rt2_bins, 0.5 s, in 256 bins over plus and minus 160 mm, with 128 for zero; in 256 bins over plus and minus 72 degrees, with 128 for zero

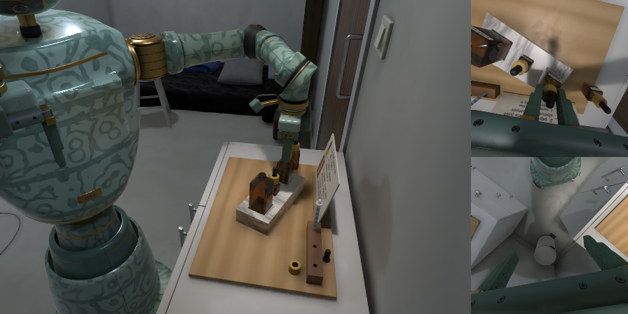R 390 -131 314, 0 0 -100, 0 100 0, 110. L 438 415 135, -1 -1 -100, -59 81 0, 23. Base. Camera 881 -142 600, -62 54 -56, 66 76 0

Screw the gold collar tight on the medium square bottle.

0 128 128 128 128 128 128 0 128 128 127 128 127 23 255 128 128 128
